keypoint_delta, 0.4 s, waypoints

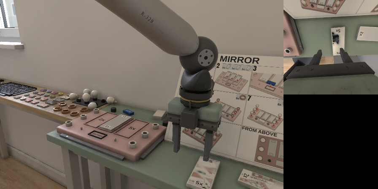R 114 276 432, 0 100 0, 87 0 -50, 61. Base. Camera 1061, 0 30 95, 100 1 0

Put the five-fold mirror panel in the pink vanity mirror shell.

R534518495501500499501499499 B500500500
